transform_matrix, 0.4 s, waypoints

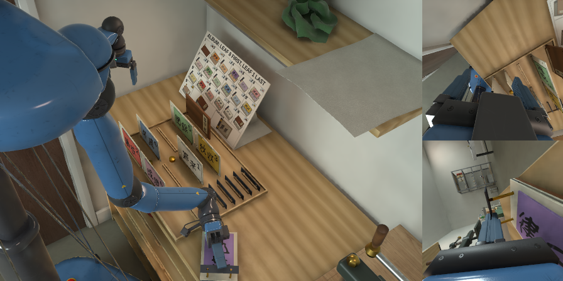R 152 -521 866, -74 -64 -20, 19 9 -98, 1. L 596 125 1025, 0 0 -100, 26 -96 0, 94. Base. Camera -505 -810 2136, 62 31 -72, 46 -89 1
right matrix: -0.643 0.190 -0.742 0.152 0.764 0.091 -0.639 -0.521 -0.054 -0.978 -0.203 0.866; gripper: 0.001
left matrix: 0.965 0.263 0.003 0.596 0.263 -0.965 -0.002 0.125 0.002 0.002 -1.000 1.025; gripper: 0.094
base: 0.000 0.000 0.000

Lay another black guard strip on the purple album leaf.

right matrix: -0.638 0.195 -0.745 0.152 0.768 0.090 -0.635 -0.521 -0.057 -0.977 -0.207 0.861; gripper: 0.000
left matrix: 0.964 0.265 0.005 0.597 0.265 -0.964 0.000 0.124 0.005 0.001 -1.000 1.026
base: 0.000 0.000 0.001
